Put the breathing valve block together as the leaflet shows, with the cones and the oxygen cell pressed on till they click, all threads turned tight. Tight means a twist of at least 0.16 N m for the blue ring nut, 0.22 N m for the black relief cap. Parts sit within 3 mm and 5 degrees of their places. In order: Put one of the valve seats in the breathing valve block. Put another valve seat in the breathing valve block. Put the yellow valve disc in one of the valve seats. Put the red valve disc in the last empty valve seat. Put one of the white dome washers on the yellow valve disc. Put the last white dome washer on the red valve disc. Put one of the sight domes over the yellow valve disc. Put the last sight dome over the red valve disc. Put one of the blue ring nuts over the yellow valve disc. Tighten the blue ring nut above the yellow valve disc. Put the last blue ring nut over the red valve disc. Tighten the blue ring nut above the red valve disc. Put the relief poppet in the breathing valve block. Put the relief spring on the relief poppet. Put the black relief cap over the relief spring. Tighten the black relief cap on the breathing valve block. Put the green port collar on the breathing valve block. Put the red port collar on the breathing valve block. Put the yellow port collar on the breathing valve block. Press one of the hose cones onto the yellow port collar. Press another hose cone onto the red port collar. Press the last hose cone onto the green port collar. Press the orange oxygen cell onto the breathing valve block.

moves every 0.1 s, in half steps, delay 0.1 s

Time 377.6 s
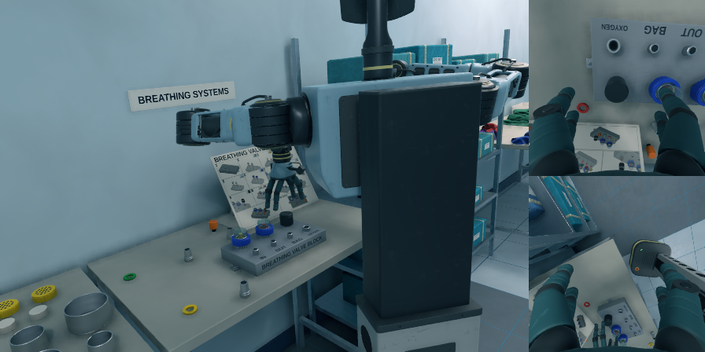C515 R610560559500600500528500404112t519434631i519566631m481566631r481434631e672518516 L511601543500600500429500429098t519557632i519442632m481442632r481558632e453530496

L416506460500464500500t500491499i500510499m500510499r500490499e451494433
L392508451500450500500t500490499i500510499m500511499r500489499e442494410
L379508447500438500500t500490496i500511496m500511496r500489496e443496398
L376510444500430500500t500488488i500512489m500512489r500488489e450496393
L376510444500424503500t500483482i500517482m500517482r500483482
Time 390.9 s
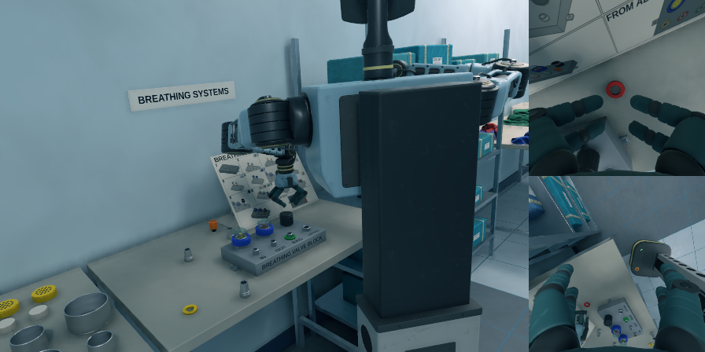C515 R610560559500600500528500404112t519434631i519566631m481566631r481434631e672517516 L515620578500600499595500533029t519522609i519477609m481477609r481523609e481542513

hold
hold
L499510499
L496522499
L496538499
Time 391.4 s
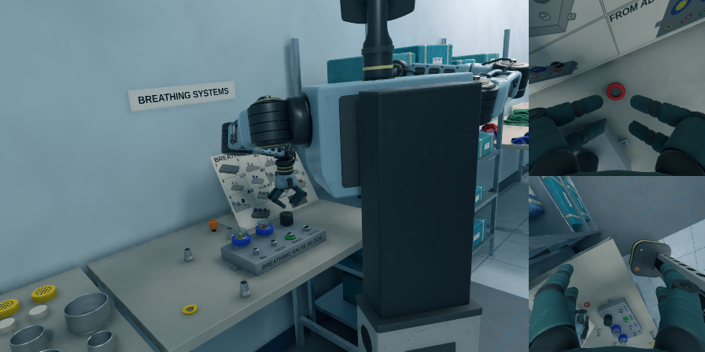C515 R610560559500600500528500404112t519434631i519566631m481566631r481434631e672517516 L515622578500600500594500533029t519522609i519477609m481477609r481523609e481543513

L496550499
L497558497
L497560497
L499552496
L500538497
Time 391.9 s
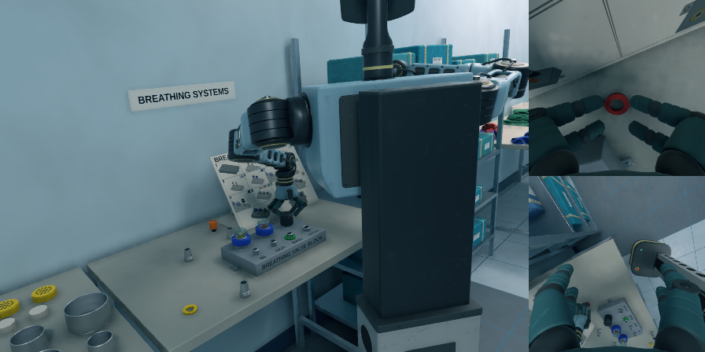C515 R610560559500600500528500404112t519434631i519566631m481566631r481434631e672517516 L515633578500600500594500533029t519522609i519477609m481477609r481523609e486549513

L500522497
hold
hold
Lt500495500i500505501m500505500r500496501
L499502496
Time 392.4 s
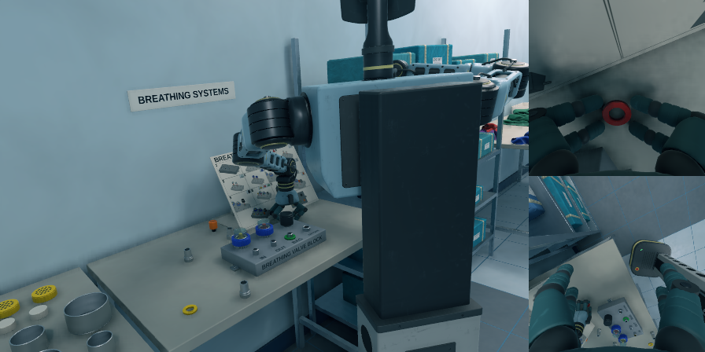C515 R610560559500600500528500404112t519434631i519566631m481566631r481434631e672517516 L515636578500600500594500533027t519521609i519478609m481478609r481522609e488550513

Lt500495500i500505500m500505500r500495500
L499502496t500495500i500505500m500505500r500495500
Lt500495500i500505500m500505500r500495500
Lt500495500i500505500m500505500r500495500
Lt500495500i500505500m500505500r500495500
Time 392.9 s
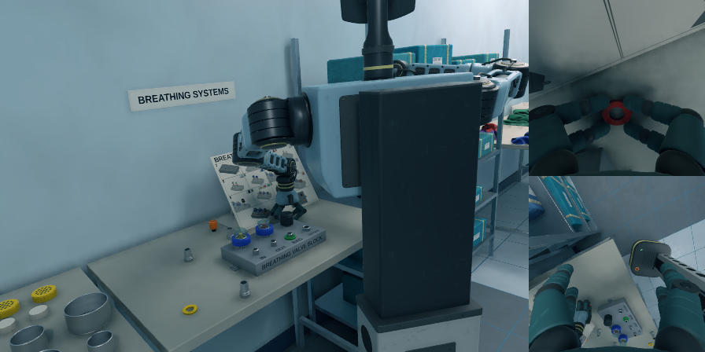C515 R610560559500600500528500404112t519434631i519566631m481566631r481434631e672517516 L515636578500600500594500533011t519513609i519485609m481485609r481515609e488550513

Lt500495500i500505500m500505500r500495500
Lt500495500i500505500m500505500r500495500
Lt500495500i500505500r500495500
Lt500494499i500506499m500506499r500494499
Lt500494499r500494499
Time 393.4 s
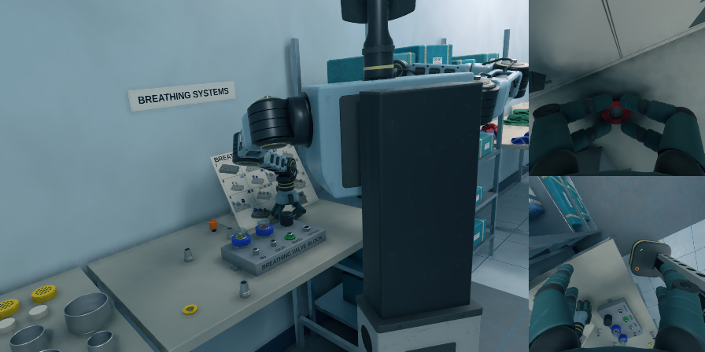C515 R610560559500600500528500404112t519434631i519566631m481566631r481434631e672517516 L515635578500600500594500533006t519510611i519487611m481486611r481512611e488550513

Lt500493498i500507498m500502498r500493498
Lt500497497i500504497m500503497r500497497
Lt500495496i500507495m500507495r500494495
Li500508495m500509495r500493495
hold
Lm500508496
hold
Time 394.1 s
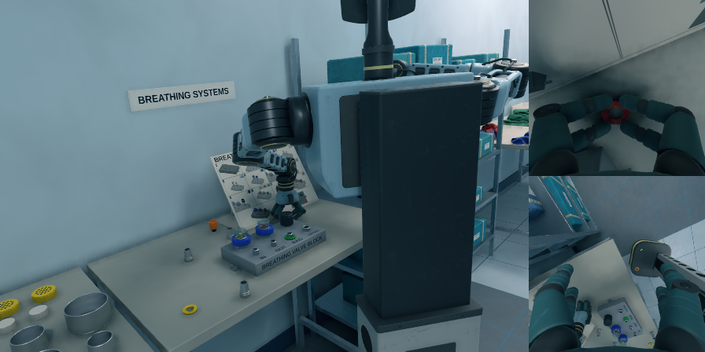C515 R610560559500600500528500404112t519434631i519566631m481566631r481434631e672517516 L515635578500600500594500533006t519510611i519487611m481485610r481512611e488550513

hold
L497490494
L490472490
L471450472500494500500
L447434451500488500500
L428430433500482500500
L418430426499480499500
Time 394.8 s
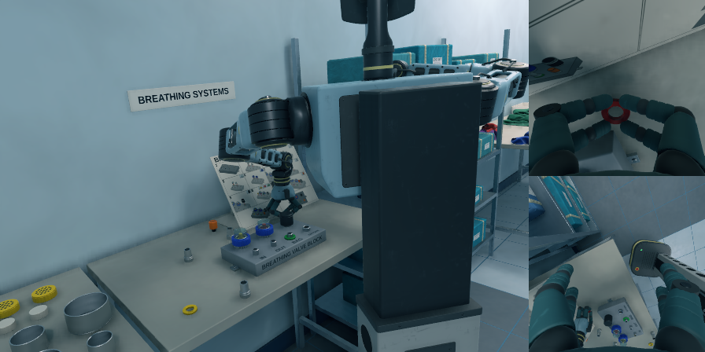C515 R610560559500600500528500404112t519434631i519566631m481566631r481434631e672517516 L508626573499600501593500538006t519510611i519488611m481485611r481512611e473544509

L417434425499478499500
L417436425499476499500
L417438425497474500500
L415438424497474500500
L415438424497474500500
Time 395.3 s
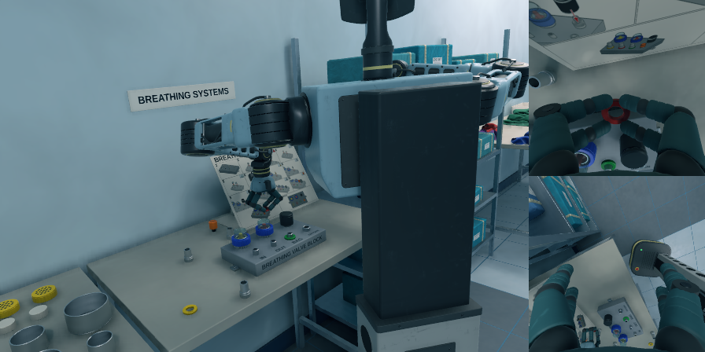C515 R610560559500600500528500404112t519434631i519566631m481566631r481434631e672517516 L491613557500600501585500553006t519510611i519488611m481485611r481512611e453536494

L415438424497474500500
L415440424497476500500
L418442426497480500500
L434452439499486499500
L454464455
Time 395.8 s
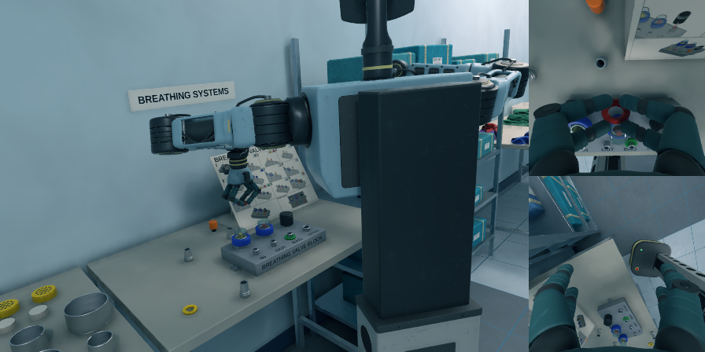C515 R610560559500600500528500404112t519434631i519566631m481566631r481434631e672517516 L474601543500600501575499566006t519510611i519488611m481485611r481512611e441530474

L474480475499496501500
hold
hold
hold
hold
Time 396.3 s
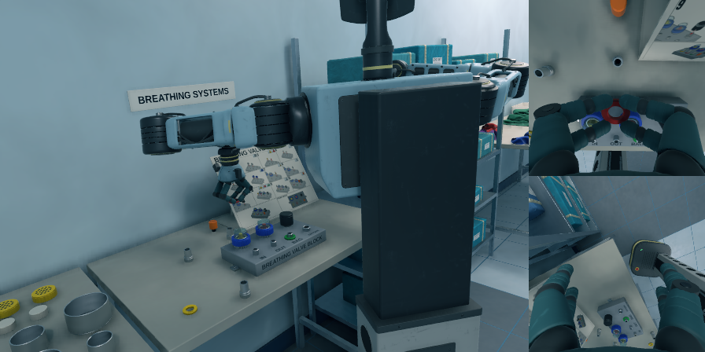C515 R610560559500600500528500404112t519434631i519566631m481566631r481434631e672517516 L470599540500600500574500567006t519510611i519488611m481485611r481512611e440529471

hold
B497498500
B488493499
B475485499
B463477498
B454471498
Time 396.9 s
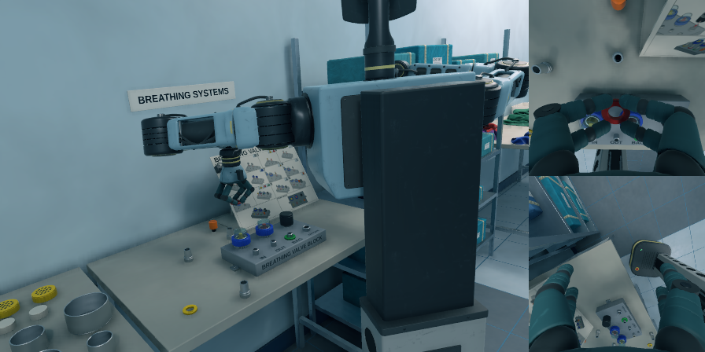C515 R614560554501600499528499404112t519434631i519566631m481566631r481434631e679517507 L474600535500600499574500567006t519510611i519488611m481485611r481512611e446529463

B449468497
B448467497
B452469497
B460474498
B470481499
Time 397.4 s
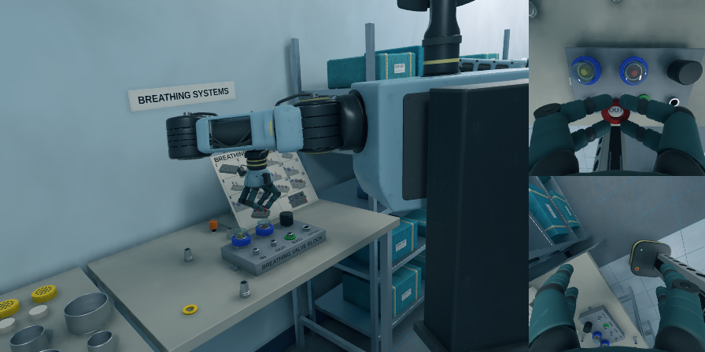C515 R634560531500600500527500404112t519434631i519566631m481566631r481434631e695517488 L495598514499600500575500566006t519510611i519488611m481485611r481512611e463529446

B482489499
hold
hold
hold
hold
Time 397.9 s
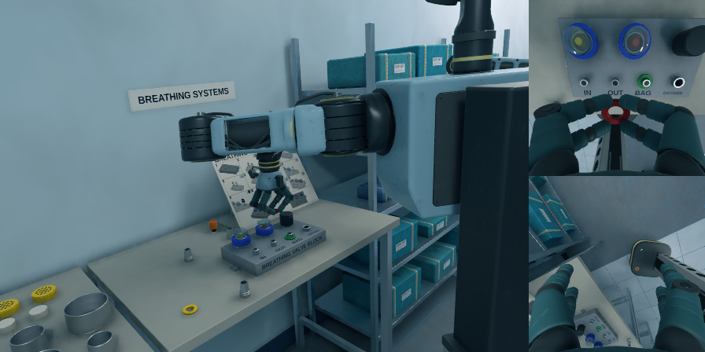C515 R641560524500600500526500404112t519434631i519566631m481566631r481434631e702518480 L501599507500600500575500566006t519510611i519488611m481485611r481512611e470529439

hold
hold
hold
hold
hold
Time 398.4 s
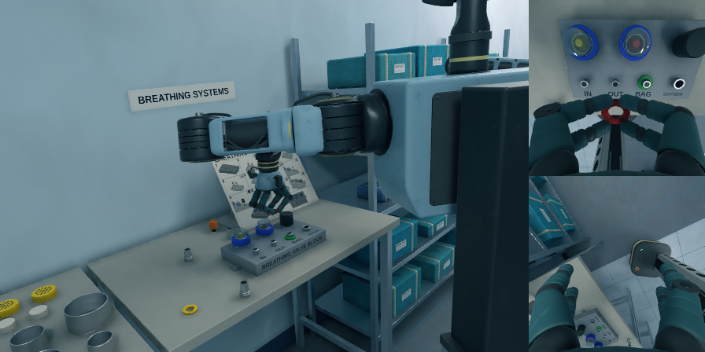C515 R641560524500600500526500404112t519434631i519566631m481566631r481434631e702517480 L501599507500600500575500566006t519510611i519488611m481485611r481512611e470529438

L499512499
L499528496
L497556494
L496576496500498500500
L494574497
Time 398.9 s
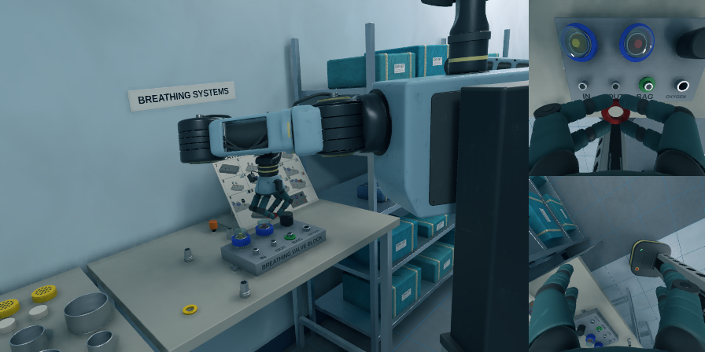C515 R641560524500600500526500404112t519434631i519566631m481566631r481434631e702517480 L501605507500600500575500566006t519510611i519488611m481485611r481512611e470531439

L496556499
L497530497
hold
L500502497
hold
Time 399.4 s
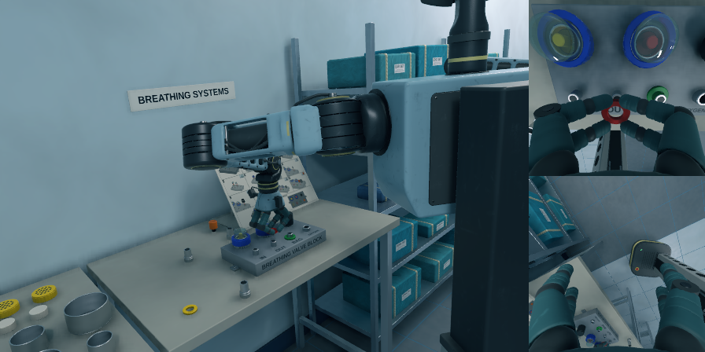C515 R641560524500600500526500404112t519434631i519566631m481566631r481434631e702517480 L500614507500600500575500566006t519510611i519488611m481485611r481512611e471534440

hold
hold
hold
L503508497
L504518499
L504526499
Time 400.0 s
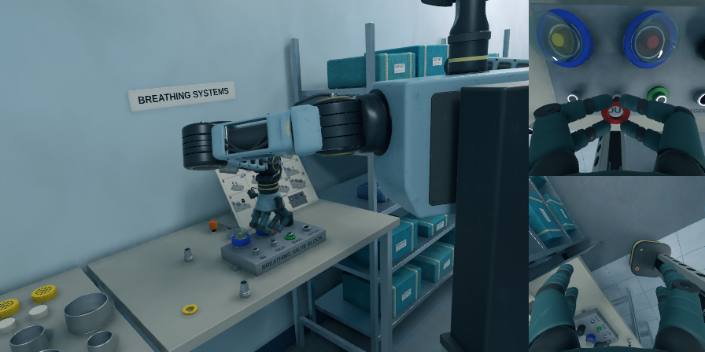C515 R641560524500600500526500404112t519434631i519566631m481566631r481434631e702517480 L500615507500600500575500567006t519510611i519488611m481485611r481512611e471534441

L503528500
L501528499
L501528499
L501530499
L501528499
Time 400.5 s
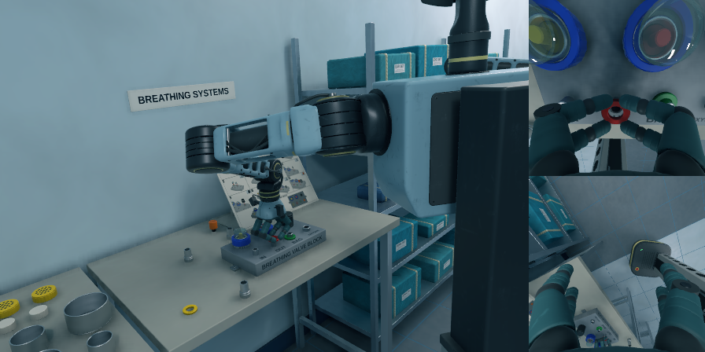C515 R641560524500600500526500404112t519434631i519566631m481566631r481434631e702517480 L501622507500600500575500566006t519510611i519488611m481485611r481512611e472536443

L501524499
L500518497
L500510497
hold
hold
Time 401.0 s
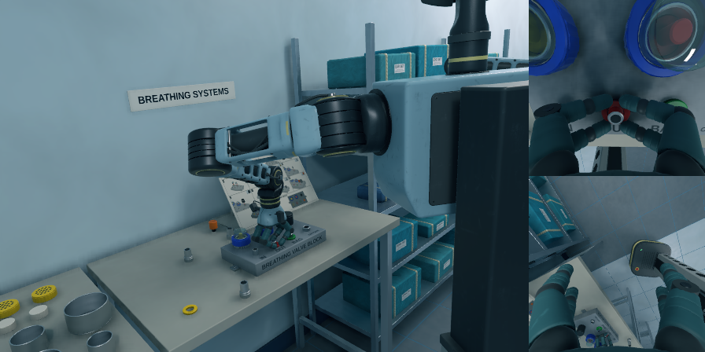C515 R641560524500600500526500404112t519434631i519566631m481566631r481434631e702517480 L500625507500600500575500566006t519510611i519488611m481485611r481512611e472538443

Li500507495r500493495
Lt500499497i500503496m500504496r500497496
Lt500507498i500496498m500498498r500505498
Lt500512498i500491498m500493498r500510498
Lt500512499i500489499m500492499r500510499
Lt500508500i500492500
Lt500503500i500496500r500503500
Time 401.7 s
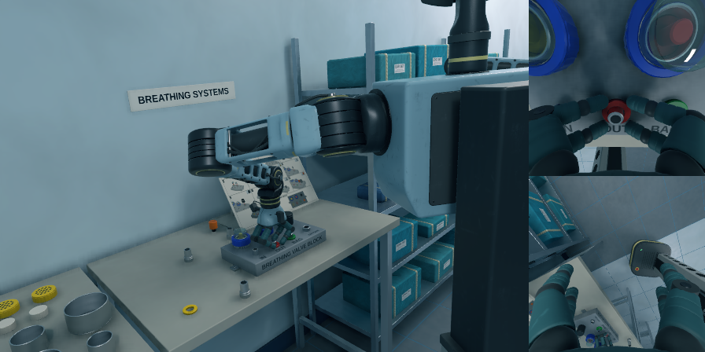C515 R641560524500600500526500404112t519434631i519566631m481566631r481434631e702517480 L500625507500600500575500566025t519521609i519480609m481479609r481521609e472538443

Lm500499500
L501496499
L501482499
L497464494
L480450475500494500500
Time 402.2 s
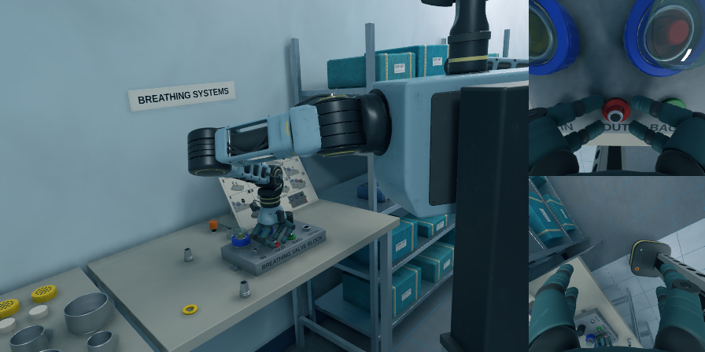C515 R641560524500600500526500404112t519434631i519566631m481566631r481434631e702517480 L500623507500600500575500567029t519523609i519477609m481477609r481522609e472537443

L458446448500488500500
L435460423500478500500
L421480406500470500500
L414498397500464500500
L412504395499460499500
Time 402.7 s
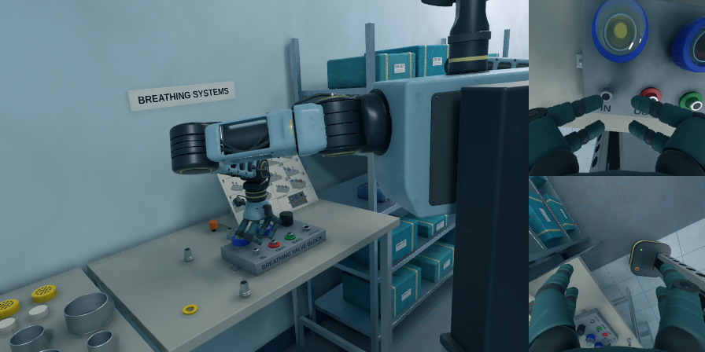C515 R641560524500600500526500404112t519434631i519566631m481566631r481434631e702518480 L487616492500600501563500578029t519523609i519477609m481477609r481522609e467531424

L412506395499458499500
L412508398499454499500
L414508397499454501500
L412510395499454501500e514480416
L412510395499456501500e519482421
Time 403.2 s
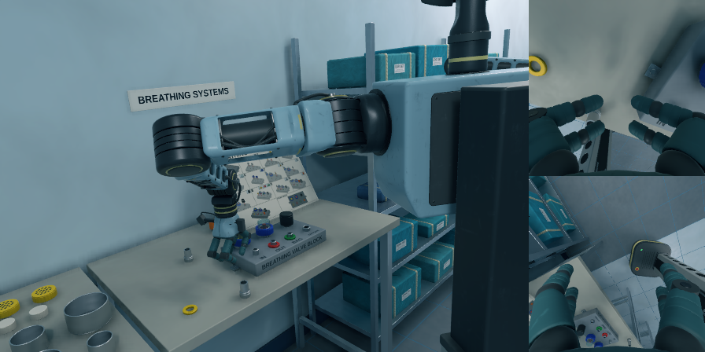C515 R641560524500600500526500404112t519434631i519566631m481566631r481434631e702518480 L469618471500600500535500594029t519523609i519477609m481477609r481522609e468526404

L412510398500458500500e520488428
L412508398500462500500
L415508401499468501500
L431508416499476501500
L451504441499484501500
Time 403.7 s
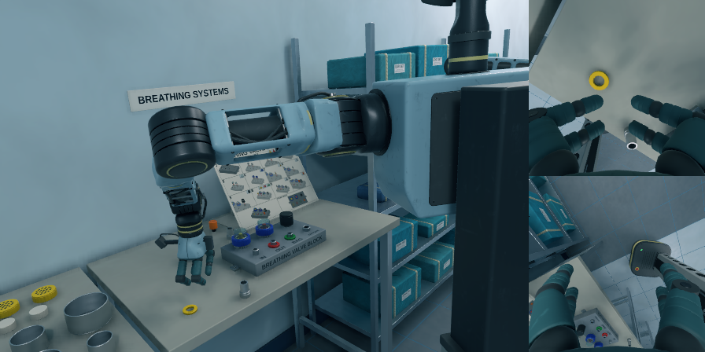C515 R640560524500600500526500404112t519434631i519566631m481566631r481434631e702517480 L450620451501600500510500600029t519523609i519477609m481477609r481522609e472523390

L474502466
hold
hold
L501498499
hold
hold
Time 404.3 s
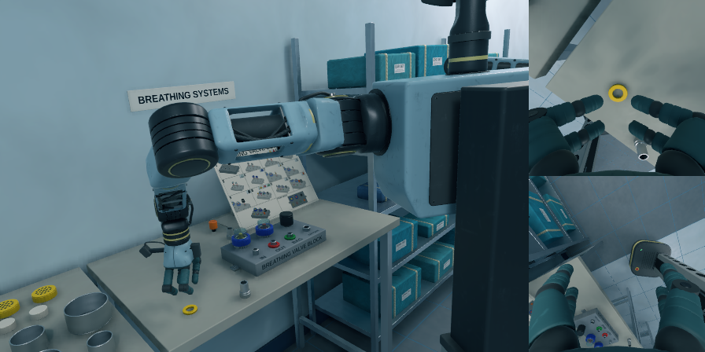C515 R640560524500600500526500404112t519434631i519566631m481566631r481434631e702517480 L447621447500600500506500600029t519523609i519477609m481477609r481522609e473522389

hold
hold
L503498500
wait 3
L504508499
L506520500
L506536500
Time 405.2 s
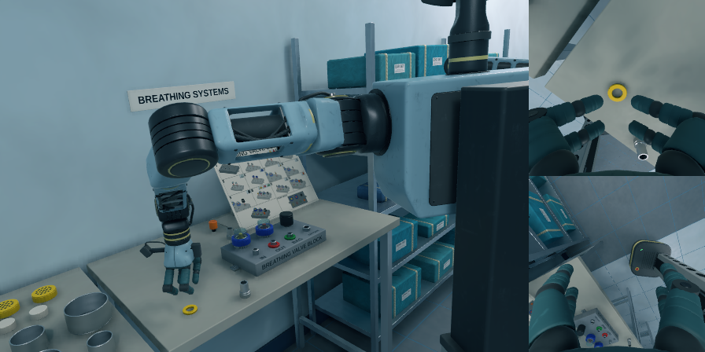C515 R641560524500600500526500404112t519434631i519566631m481566631r481434631e702517480 L447622447500600500506500600029t519523609i519477609m481477609r481522609e472522389

L503548500
L503556500
L501558499
L503550497
L503538497
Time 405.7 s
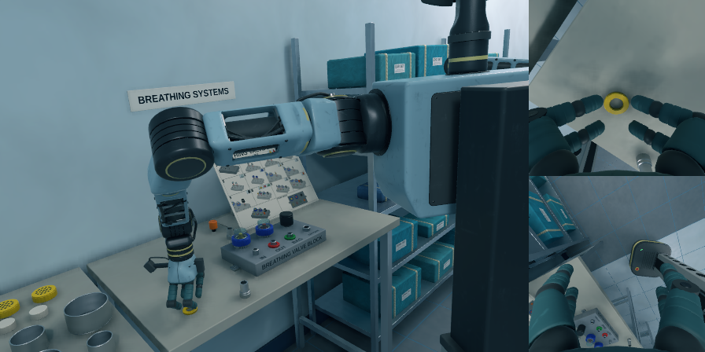C515 R640560524500600500526500404112t519434631i519566631m481566631r481434631e702517480 L448633447501600500506500600029t519523609i519477609m481477609r481522609e470525396

hold
L501508499
hold
Lt500495500i500505500m500505500r500495500
L501500499
Lt500495500i500505500m500505500r500495500
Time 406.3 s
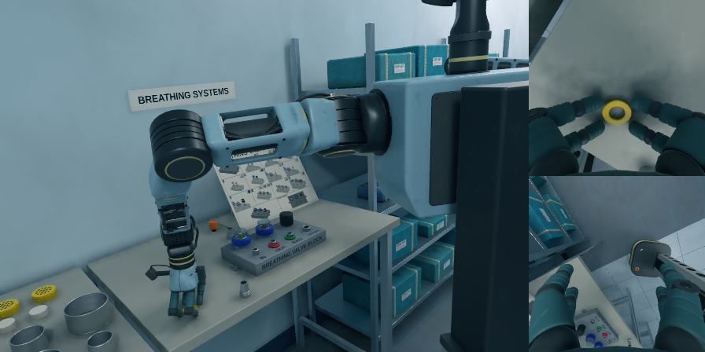C515 R641560524500600500526500404112t519434631i519566631m481566631r481434631e702517480 L448636447500600500506500600025t519521609i519479609m481479609r481521609e469526398

Lt500495500i500505500m500505500r500495500
L501500499t500495500i500505500m500505500r500495500
Lt500495500i500505500m500505500r500495500
Lt500495500i500505500m500505500r500495500
Lt500500501i500501500m500501500r500499500
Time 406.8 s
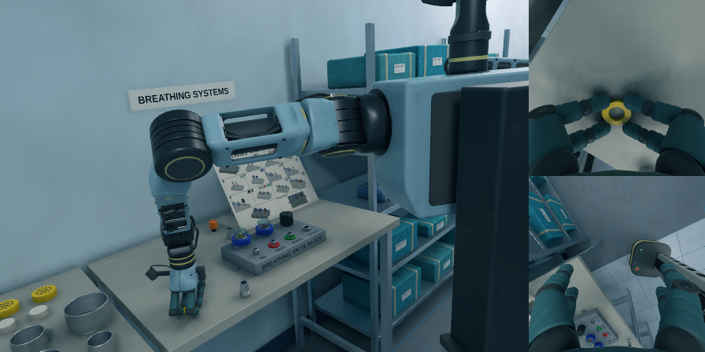C515 R641560524500600500526500404112t519434631i519566631m481566631r481434631e702517480 L448636447500600500506500600011t519514609i519486609m481486609r481514609e469526398

Lt500499499i500502498m500502498r500498498
Lt500499498i500503497m500503497r500497497
Lt500498498
Li500503498r500497498
hold
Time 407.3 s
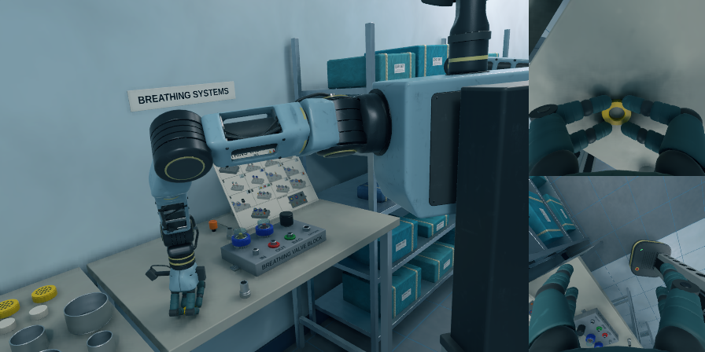C515 R641560524500600500526500404112t519434631i519566631m481566631r481434631e702517480 L448636447500600500506500600010t519513608i519486608m481487608r481513608e469526398

hold
L504484501500502500500
L511466511500504500500
L535452539500516500500e503498486
L559448568500528500500
L578450592500540500500
L585454602500548500500
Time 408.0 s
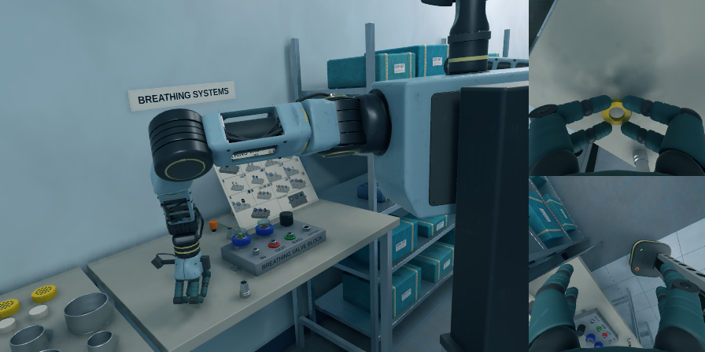C515 R640560524500600500526500404112t519434631i519566631m481566631r481434631e702517480 L454629454500600500516500599010t519513608i519486608m481487608r481513608e469525398

L587460606500554500500
L587462606500558500500
L588462605501558499500
L588462605501558499500
L588462605501552499500
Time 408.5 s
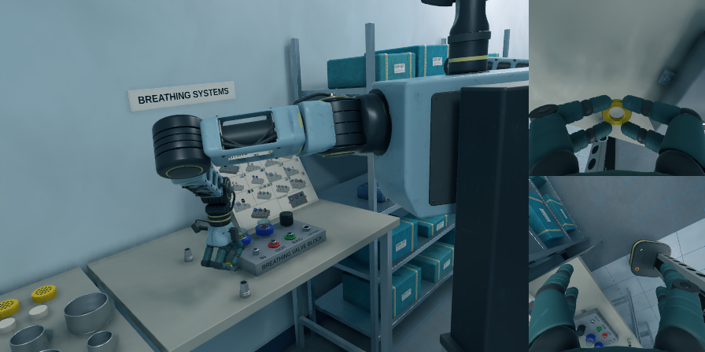C515 R640560524500600500526500404112t519434631i519566631m481566631r481434631e702517480 L472620477500600500553500585010t519513608i519486608m481487608r481513608e467529411

L585464602500546500500
L571472582500534500500
L550480557500522500500
L527488529
hold
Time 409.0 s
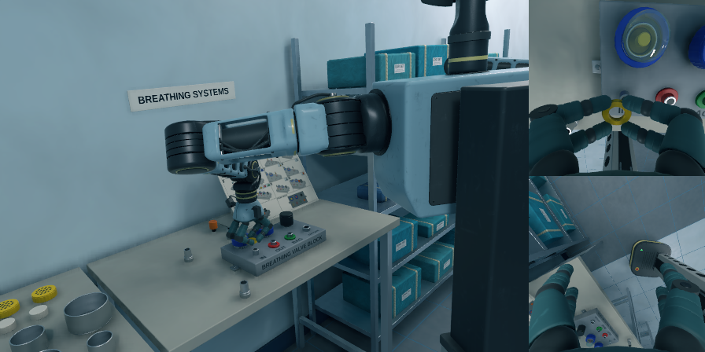C515 R641560524500600500526500404112t519434631i519566631m481566631r481434631e702517480 L486615494500600499574501568010t519513608i519486608m481487608r481513608e467531425

hold
hold
hold
hold
hold
L500508497
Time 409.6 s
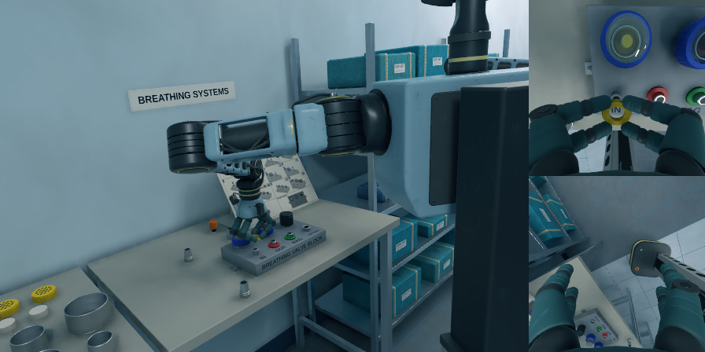C515 R641560524500600500526500404112t519434631i519566631m481566631r481434631e702517480 L487614495500600500575500567010t519513608i519486608m481487608r481513608e467531427

L500518497
L500528497
L501530499
L501530499
L501530499
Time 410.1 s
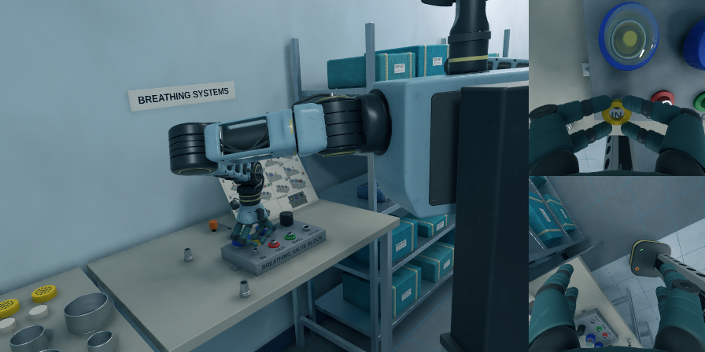C515 R641560524500600500526500404112t519434631i519566631m481566631r481434631e702517480 L487619495500600499575500567010t519513608i519486608m481487608r481513608e467533428

L500530497e502500513
L500528497
L501524499
L501518499
hold
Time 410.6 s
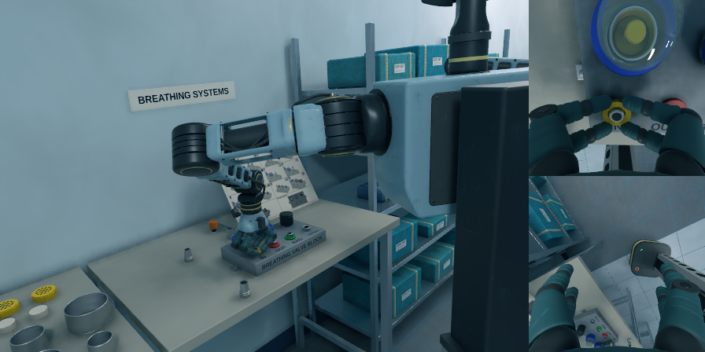C515 R641560524500600500526500404112t519434631i519566631m481566631r481434631e702518480 L487625495500600500575500567010t519513608i519486608m481487608r481513608e468533431

L501504499
hold
hold
hold
Lt500499499i500502499m500502499r500498499
Li500501500m500501500r500499500
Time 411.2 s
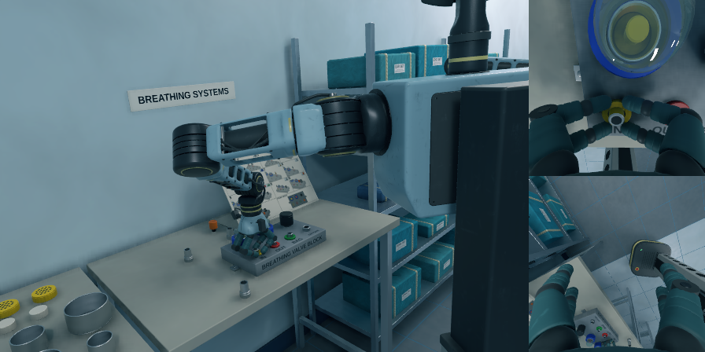C515 R641560524500600500526500404112t519434631i519566631m481566631r481434631e702518480 L487626495500600500575500567010t519513608i519486608m481487608r481513608e468534431

Lt500501500i500499500m500499500r500501500
Lt500503500i500497500m500497500r500503500
Lt500506500i500494500m500495500r500506500
Lt500508500i500491500m500491500r500509500
Li500494500m500493500
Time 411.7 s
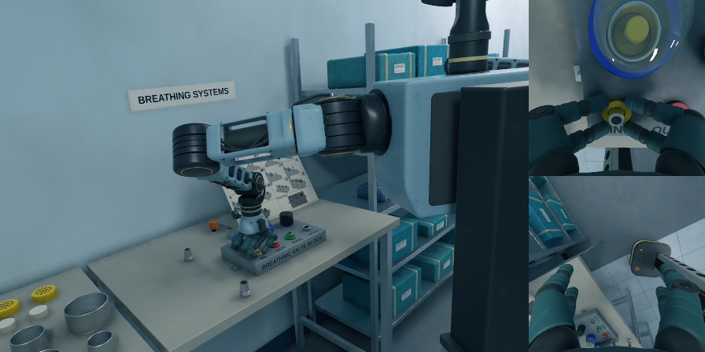C515 R641560524500600500526500404112t519434631i519566631m481566631r481434631e702518480 L487626495500600500575500567021t519519608i519481609m481482609r481518609e468534431

Lt500504500
L501496499r500502500
L500482497t500500501
L501462499t500500501
L500430497
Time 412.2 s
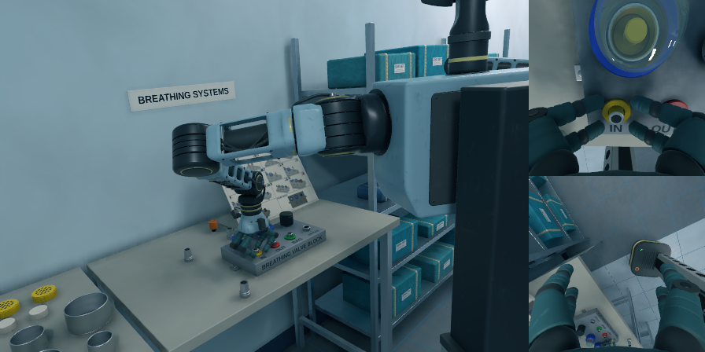C515 R641560524500600500526500404112t519434631i519566631m481566631r481434631e702518480 L487623495500600500575500567028t519522609i519478609m481477609r481522609e468533430

L500408500
L500424497
L501454499
hold
hold
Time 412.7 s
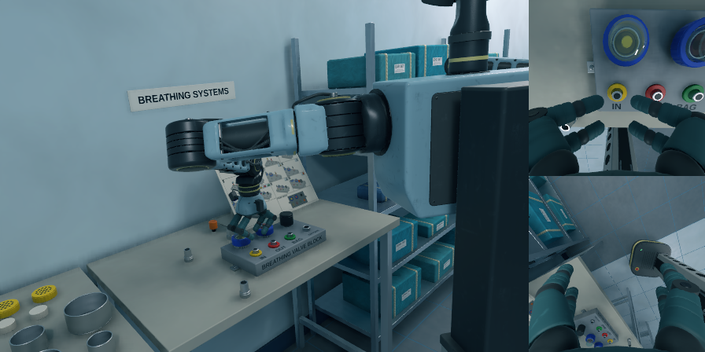C515 R641560524500600500526500404112t519434631i519566631m481566631r481434631e702518480 L487611495500600500575500567028t519523609i519478609m481477609r481522609e467530426

hold
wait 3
Li500499501m500500501r500500501
Lt500505507i500494508m500495508r500505508
Lt500518517i500481518m500482518r500519518
Lt500532520i500466521m500467521r500534521
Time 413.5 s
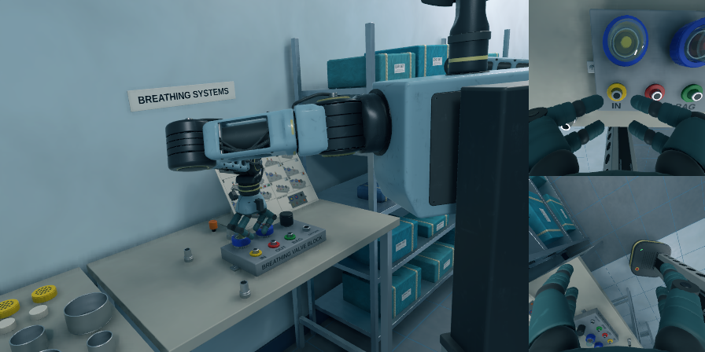C515 R641560524500600500526500404112t519434631i519566631m481566631r481434631e702518480 L487611495500600500575500567034t519525613i519475613m481475613r481525612e467530426

Lt500535515i500466516m500466516r500534516
Li500472507m500472507r500528507
Lt500514501m500484501
hold
hold
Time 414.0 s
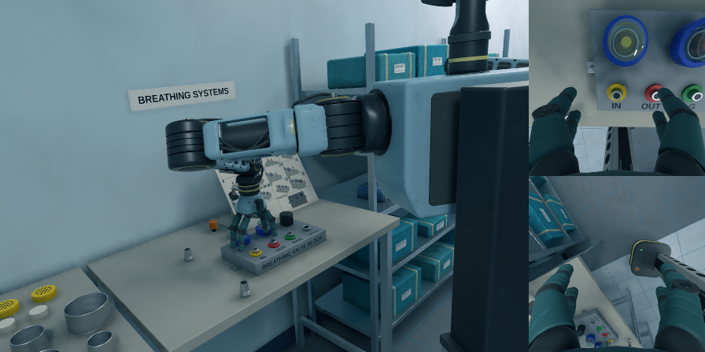C515 R641560524500600500526500404112t519434631i519566631m481566631r481434631e702518480 L487611495500600500575500567111t519565632i519435632m481436631r481564631e467530426

L500500489t500494500i500505500m500506500r500494500
L500502475t500488500i500512500m500512500r500488500
L496504452m500512500
L496506432t500490499i500510499m500511499r500490499
L494508419t500489499i500510499m500511499r500490499
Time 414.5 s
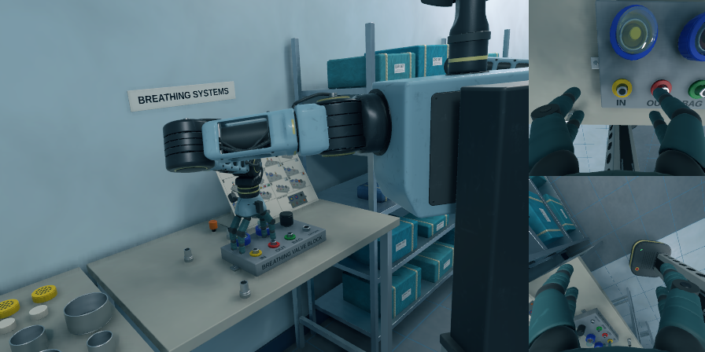C515 R641560524500600500526500404112t519434631i519566631m481566631r481434631e702518480 L486612489500600500575500567091t519554631i519446632m481447631r481554631e466530420

L494510414t500489500i500511500m500512500r500489500
L494510414t500488500i500511500m500513500r500488500
L494510417t500487500i500512500m500513500r500488500
L494510417t500488500i500511500m500512500r500488500
L494510417t500488500i500511500m500512500r500488500
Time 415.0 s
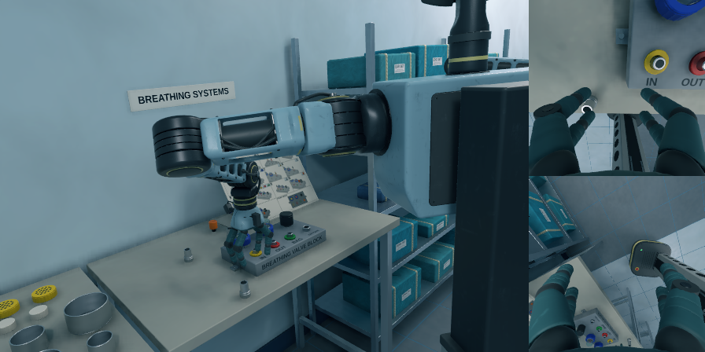C515 R641560524500600500526500404112t519434631i519566631m481566631r481434631e702518480 L485614472500600500575500567057t519535631i519461631m481464631r481538631e468527404

L494510414t500493500i500512500m500511500r500488500e519486426
L494508417500502500500t500495500i500510500m500505500r500495500
L496506432t500496500i500505500m500504500r500495500
L496504452t500498500
L498502473t500495499i500507498m500508498r500491498
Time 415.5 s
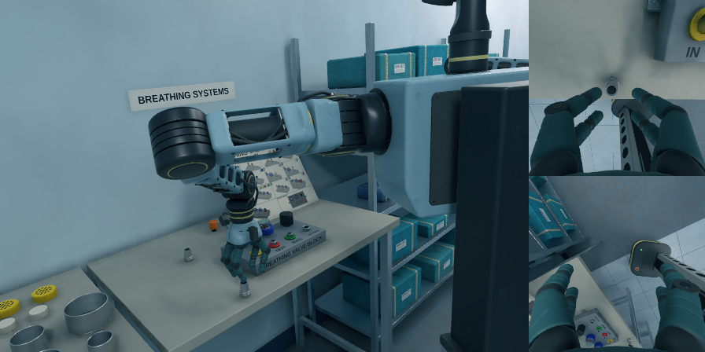C515 R641560524500600500526500404112t519434631i519566631m481566631r481434631e702517480 L484616456500600500575500566037t519526631i519472631m481473631r481528631e472523390

Lt500498499i500504499m500503499r500497499
Lt500499500i500501500m500500501r500499500
Lt500502501m500498501
Lm500498501
Lt500501500
L501506499
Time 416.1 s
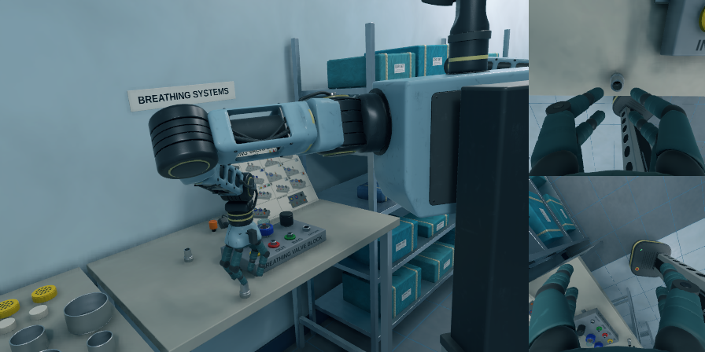C515 R641560524500600500526500404112t519434631i519566631m481566631r481434631e702517480 L483616455500600500575500566035t519526631i519475631m481475631r481525631e472523389

L503516497
L503528497
L503540497
L501544499
L501540499
